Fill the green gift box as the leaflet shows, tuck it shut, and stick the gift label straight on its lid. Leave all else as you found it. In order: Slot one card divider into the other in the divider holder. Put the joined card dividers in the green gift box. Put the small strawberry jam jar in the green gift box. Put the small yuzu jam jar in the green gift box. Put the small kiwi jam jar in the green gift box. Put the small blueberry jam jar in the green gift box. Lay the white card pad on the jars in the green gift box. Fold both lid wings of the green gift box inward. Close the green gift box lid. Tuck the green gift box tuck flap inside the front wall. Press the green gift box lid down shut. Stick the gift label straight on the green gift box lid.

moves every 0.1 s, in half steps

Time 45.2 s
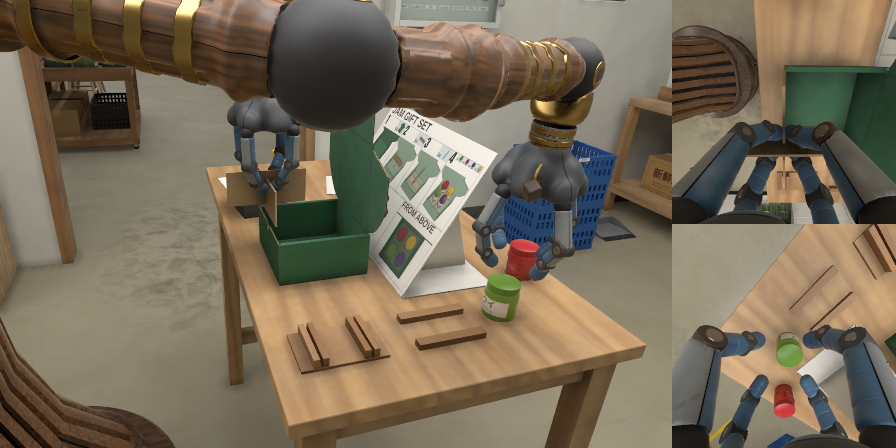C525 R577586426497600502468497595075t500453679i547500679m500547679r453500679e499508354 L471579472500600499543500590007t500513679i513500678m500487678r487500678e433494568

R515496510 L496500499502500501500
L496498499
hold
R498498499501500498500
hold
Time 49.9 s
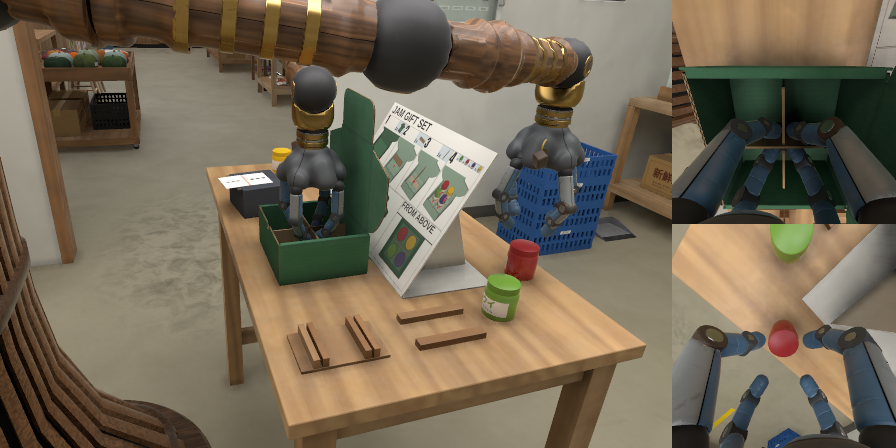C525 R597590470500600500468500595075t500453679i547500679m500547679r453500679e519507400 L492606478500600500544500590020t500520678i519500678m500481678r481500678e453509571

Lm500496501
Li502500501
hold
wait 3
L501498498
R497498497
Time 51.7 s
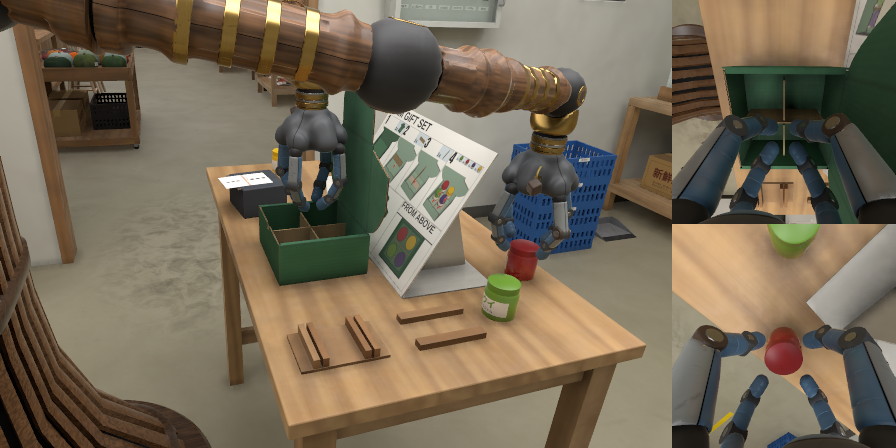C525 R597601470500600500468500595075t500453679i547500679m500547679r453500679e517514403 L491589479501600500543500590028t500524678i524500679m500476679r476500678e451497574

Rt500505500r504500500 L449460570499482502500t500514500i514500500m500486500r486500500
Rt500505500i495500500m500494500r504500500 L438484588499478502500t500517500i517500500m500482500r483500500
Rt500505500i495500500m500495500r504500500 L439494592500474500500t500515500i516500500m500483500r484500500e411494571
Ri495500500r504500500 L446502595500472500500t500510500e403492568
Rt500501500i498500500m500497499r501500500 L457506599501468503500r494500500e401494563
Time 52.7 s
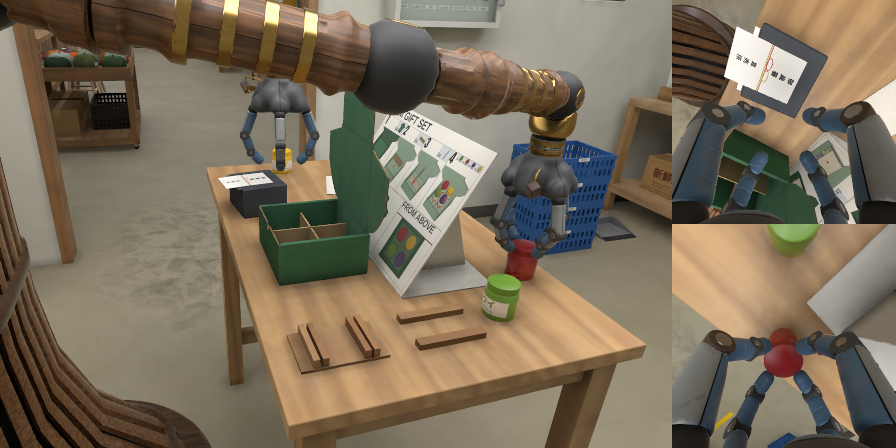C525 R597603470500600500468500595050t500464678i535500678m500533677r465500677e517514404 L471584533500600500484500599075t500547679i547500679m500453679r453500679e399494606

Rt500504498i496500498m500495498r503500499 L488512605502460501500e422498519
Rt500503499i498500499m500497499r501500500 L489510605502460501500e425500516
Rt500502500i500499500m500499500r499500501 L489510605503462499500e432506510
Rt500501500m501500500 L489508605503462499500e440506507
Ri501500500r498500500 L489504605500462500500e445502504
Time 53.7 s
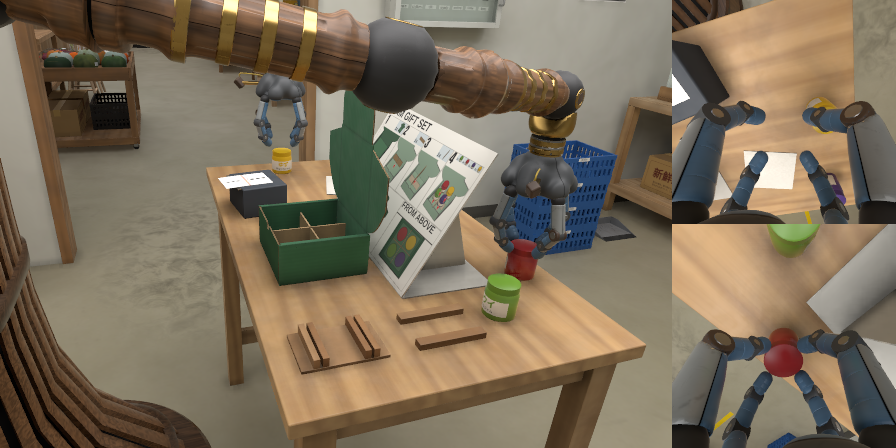C525 R597603470500600500468500595053t500463678i538500678m500535678r462500678e517514404 L465589593500600500421500561075t500547679i547500679m500452679r453500679e364494610

Rt500506498i491500497m500492497r508500497 L490502593502468501500
Rt500507498m500492497r507500498 L492500570503474499500
Rt500508497i491500497m500490496r508500497 L494500543503484499500
Rt500509497i490500497m500489496r509500497 L497498518
Ri490500496
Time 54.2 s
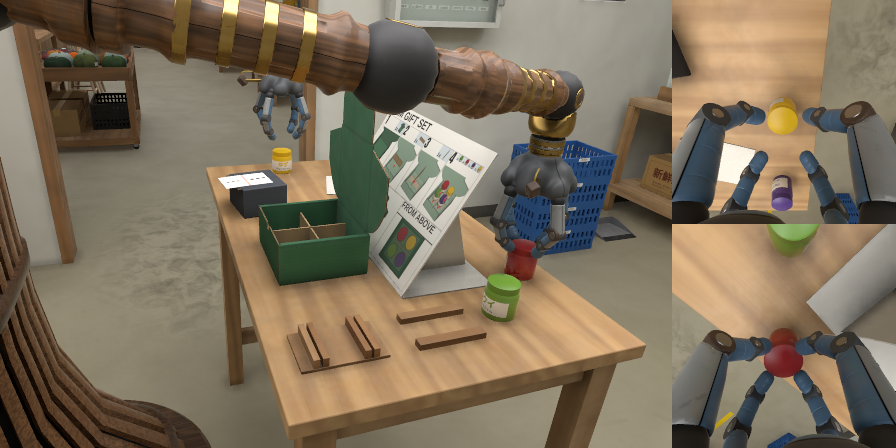C525 R597603470500600500468500595050t500464678i535500677m500533677r465501677e517515404 L463590611500600500410500544075t500547679i547500679m500452679r453500679e361496610

R497498497
Rm500488495r509499496
hold
hold
L499498497500498500500
hold
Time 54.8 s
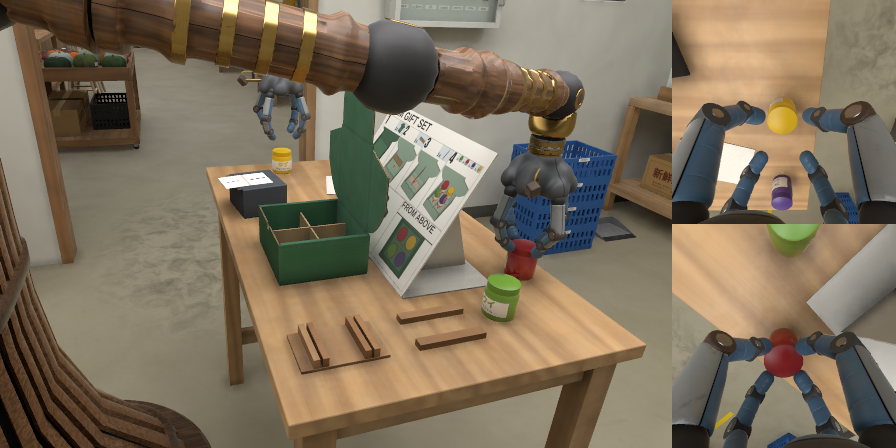C525 R597603470500600500468500595049t500464678i534500677m500533678r466501677e517515404 L463590611500600500410500544075t500547679i547500679m500452679r453500679e361496610

R498498495
hold
hold
hold
R498484495
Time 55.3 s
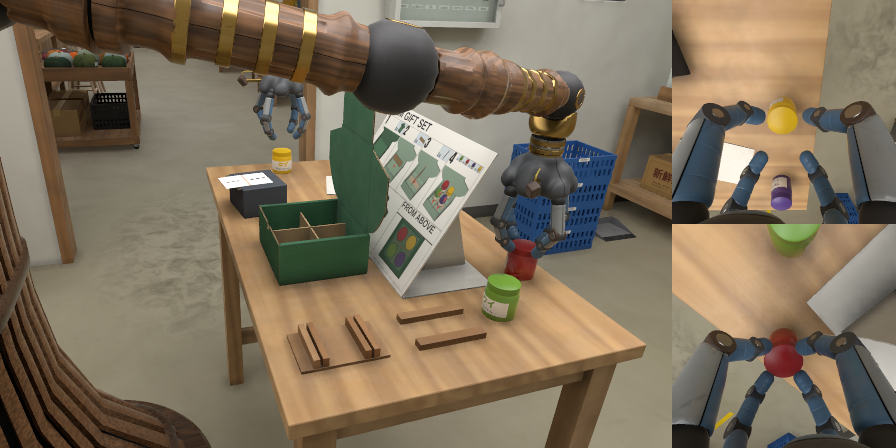C525 R597602470500600500468500595049t500464678i534500677m500533678r465500677e517515403 L464590611500600500410500544075t500547679i547500679m500452679r453500679e361496610

R498464493
R501440485
R502422473e510462480
R504414456e510454463 Le509496499
R501418441502504501500
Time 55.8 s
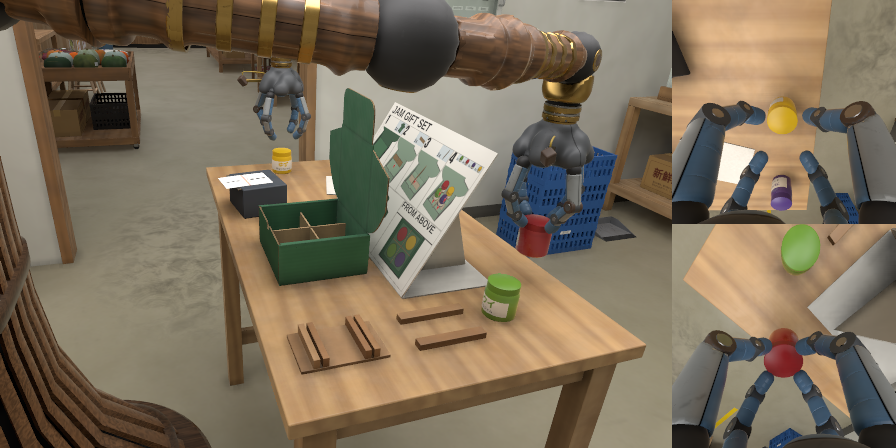C525 R598584463501600500468500595049t500464678i534500677m500533678r466500677e520506394 L463590611500600500410500544075t500547679i547500679m500452679r453500679e361496610

R497440419503506499500 L499496497
R489464401503510499500
R481478394503512499500e489496389
R469484396503512497500e487498390
R450488408505514498500e474504383
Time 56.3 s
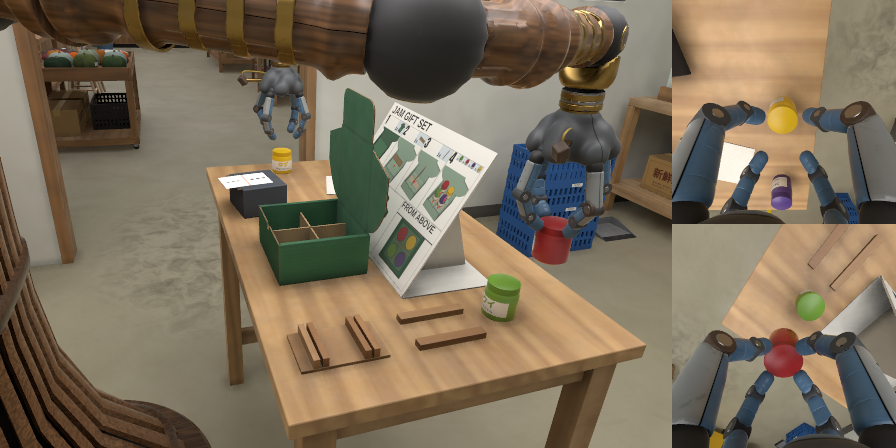C525 R593576437505600502478499598049t500464678i534500677m500533678r466500677e518503362 L464590610500600500410500544075t500547679i547500679m500452679r453500679e361495610

R429490423505518498500e470506390
R413492441505518498500e464508398
R403494456505518498500
R398494463505520498500
R397494467505520498500e458514426
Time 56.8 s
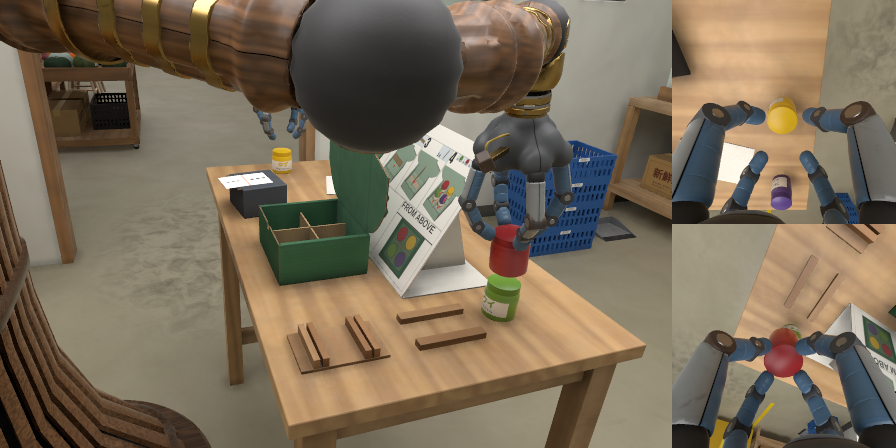C525 R568575423511599506496494600049t500464678i534500677m500533678r466500677e507505332 L463590611500600500410500544075t500547679i547500679m500452679r453500679e361495610

R397494467505518498500e458510432
R396496469505518498500e456510436
R395496472505518498500t500509496i490499496m501489495e457514445
R394496481505520498500e460514453
R393496495505520498500
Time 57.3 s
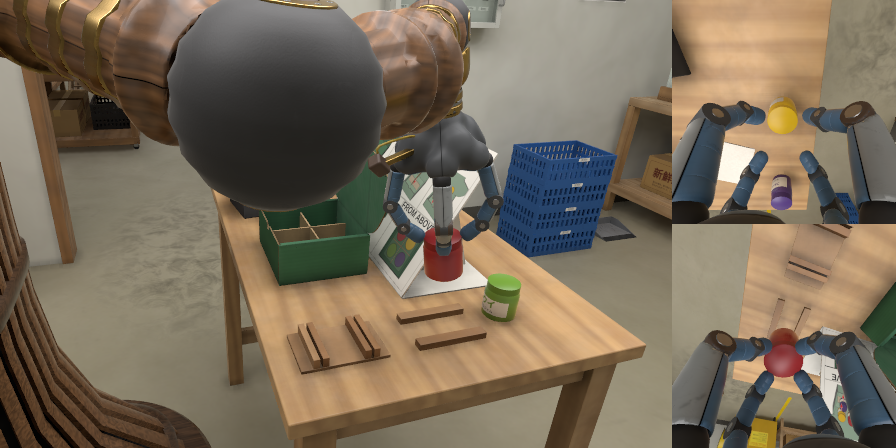C525 R540574416517598508515489598049t500464678i534500677m500533677r466500677e494508313 L463590610500600500410500544075t500547679i547500679m500452679r453500679e361495610

R393496510505520498500
R399496530505520498500
R402498542503518497500
R406498554503518497500
R414498563505518498500e543516560
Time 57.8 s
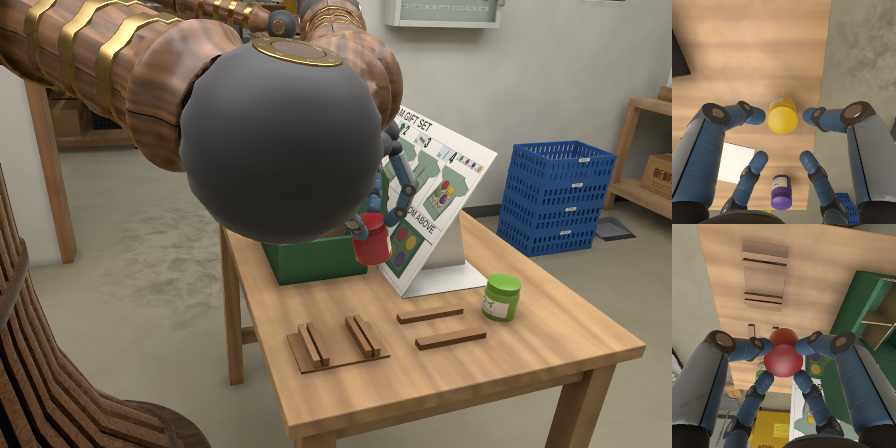C525 R513573426523597509532484593049t500464678i534500677m500533677r466500677e494514315 L463590611500600500410500544075t500547679i547500679m500452679r453500679e361496610

R424500574505514498500
R434500582503510499500
R450498590503506499500
R465498598503504499500e556510622
R470500600e554476626
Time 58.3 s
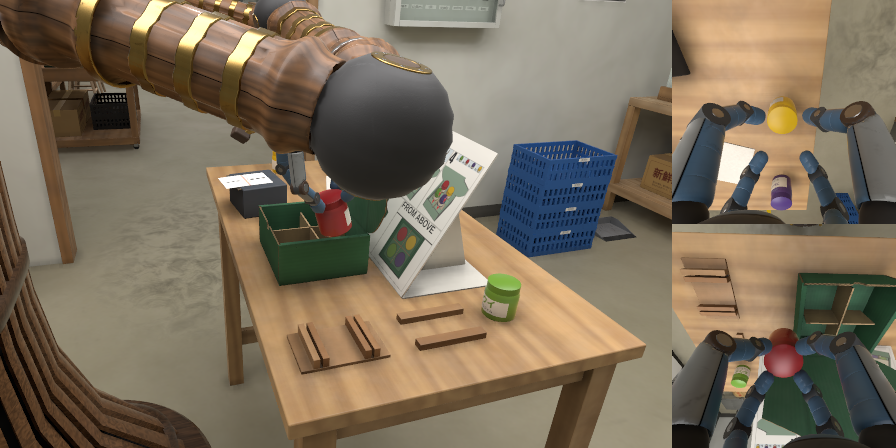C525 R499573452526596509539481590049t500464678i535500677m500533677r466500677e510518343 L464590611500600500410500544075t500547679i547500679m500452679r453500679e361495610

R471500598e548460621
R473498597502502501500e534474622
R475498598
R477498594503500499500
R478498584
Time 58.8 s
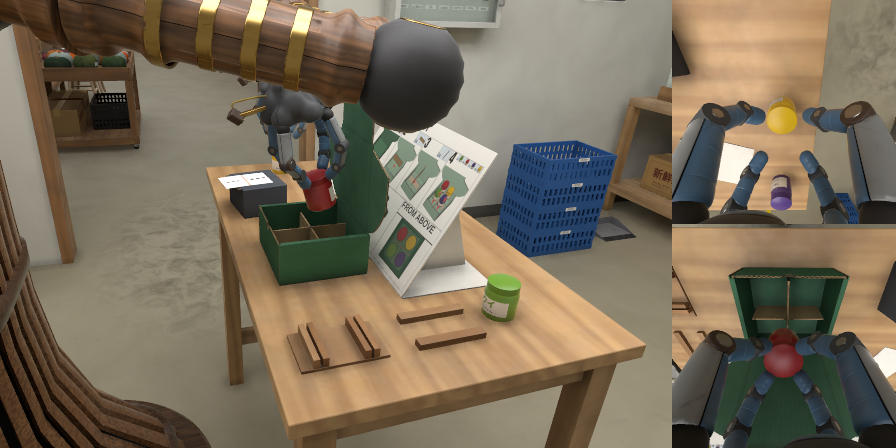C525 R492574479526596508540482590049t500464678i535500677m500533677r466500677e519513377 L464590611500600500410500544075t500547679i547500679m500452679r453500679e361495610

R483498562503500499500e502500574
R487498540e499500547
R494498517503500499500e498502523
R497498501e500498506
hold
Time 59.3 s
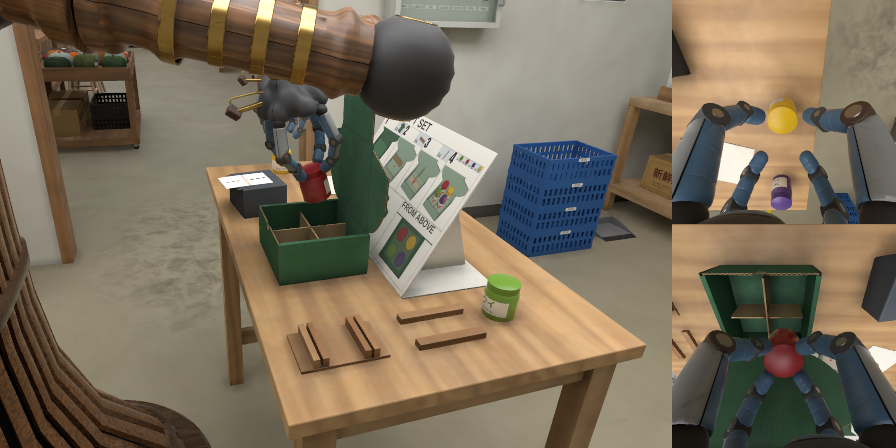C525 R490574487526596509541481589049t500464678i534500677m500533677r466500677e519513389 L463590610500600500410500544075t500547679i547500679m500452679r453500679e361495610

hold
hold
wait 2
R501496498
hold
R499498497m499489496r509499497
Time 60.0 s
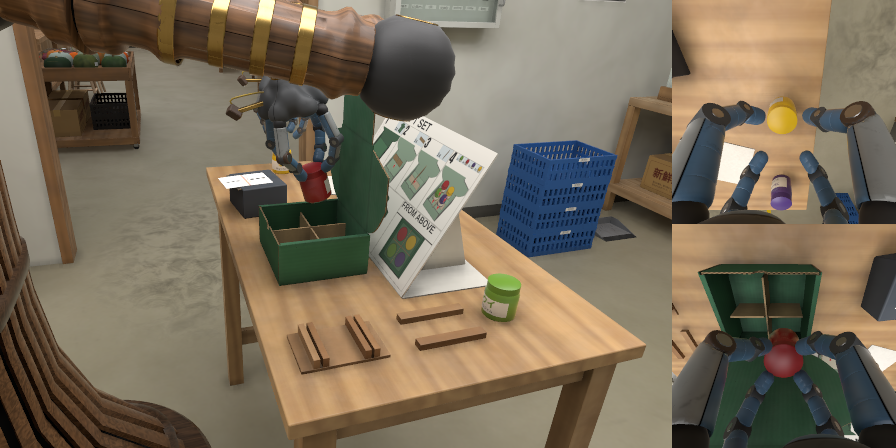C525 R490574488526596509541480589049t500464678i534500677m500533677r466500677e519513389 L463590611500600500410500544075t500547679i547500679m500452679r453500679e361495610

hold
hold
R503510499
R506524502
R509538504
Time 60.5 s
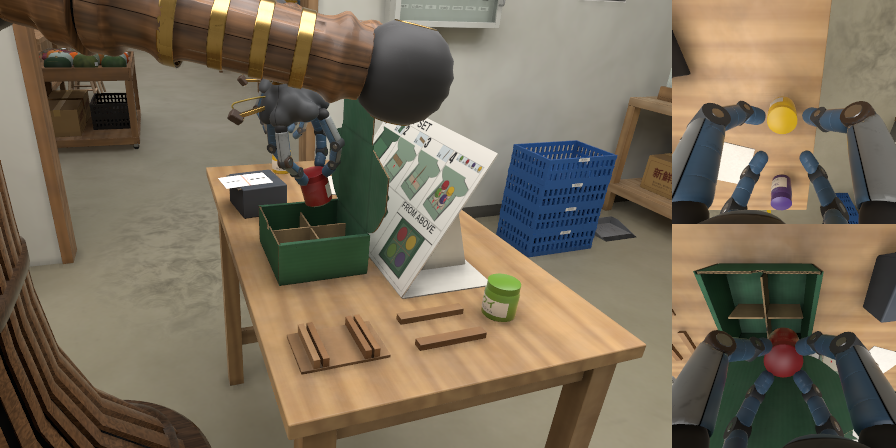C525 R491577488526596509541481589049t500464678i534500677m500533678r465500677e519515389 L463590611500600500410500544075t500547679i547500679m500452679r453500679e361495610

R511548504
R514550503
R513550501e494520498
R513548501e494520498
R512544502e494522498
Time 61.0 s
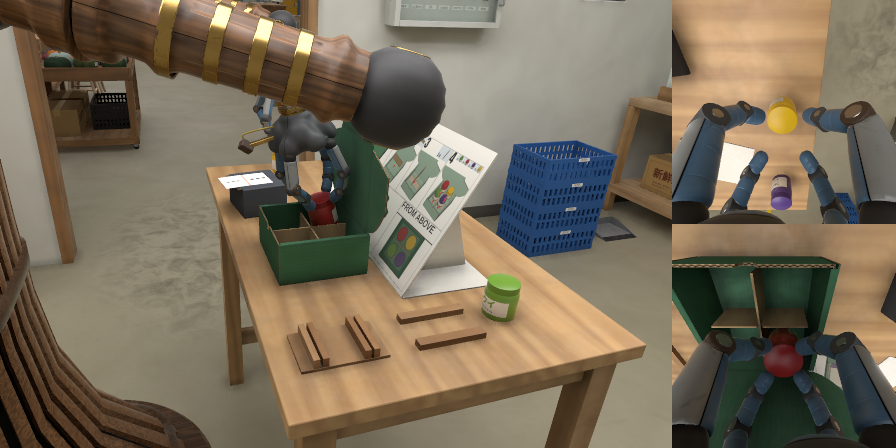C525 R495591490526596509541481589049t500464678i534500677m500533678r465500677e517522388 L464590611500600500410500544075t500547679i547500679m500452679r453500679e361495610

R508536501e494520500
R506526500e496514500
R503518499e497508501
R503512499e497506501
R501506498e499502502
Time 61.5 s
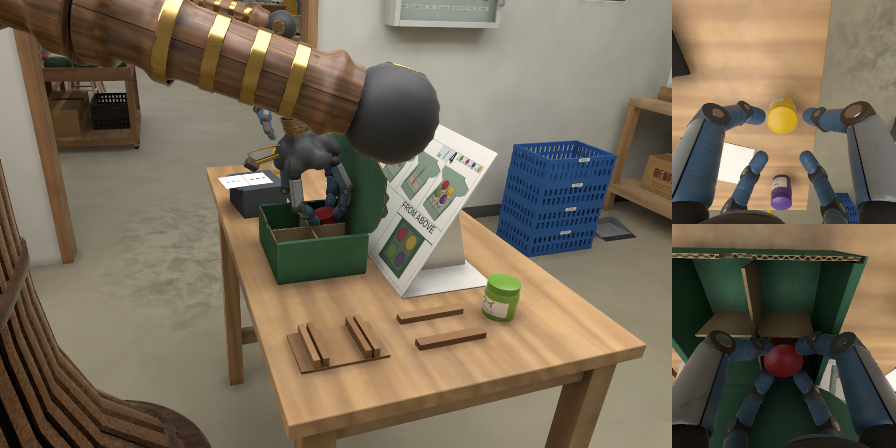C525 R497599490526596509541481589049t500464678i534500677m500533678r465500677e516525387 L463590611500600500410500544075t500547679i547500679m500452679r453500679e361495610

R499502497500502500500t500507497i492499497m501492496r507500497
Rt500502499i497500499m500497499r502500499
Rt500499500i501500500m500501500r499500500
Rt500499500i501500500m500501500r499500500
Rt500497500i503500500m500504500r497500500
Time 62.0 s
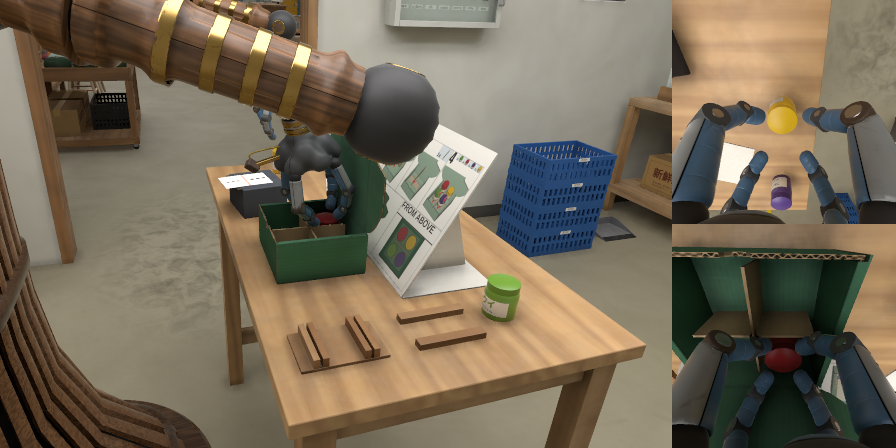C525 R497600490526596509542481589050t500464678i534500677m500533678r465500677e516525387 L463590611500600500410500544075t500547679i547500679m500452679r453500679e361495610

Ri503500501m500505501r497500501
Ri503500501
Ri504500501
Rm500501500
hold
